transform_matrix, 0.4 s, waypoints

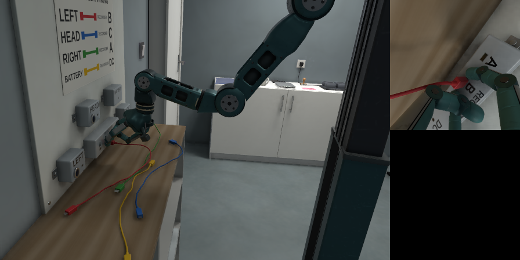R 625 99 60, 67 21 -72, 68 23 70, 40, tips 0 29 107, 24 14 152, -24 14 152. Base. Camera 128 901 455, 25 -91 -35, -96 -28 6
matrix: -0.307 0.680 0.666 0.625 0.952 0.226 0.208 0.099 -0.009 0.697 -0.717 0.060; gripper: 0.040; thumb: 0.000 0.029 0.107; index: 0.024 0.014 0.152; middle: -0.024 0.014 0.152
base: 0.000 0.000 0.000

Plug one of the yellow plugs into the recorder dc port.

matrix: -0.123 0.682 0.721 0.606 0.992 0.087 0.087 0.098 -0.003 0.727 -0.687 0.090; thumb: 0.000 0.030 0.107; middle: -0.024 0.013 0.152
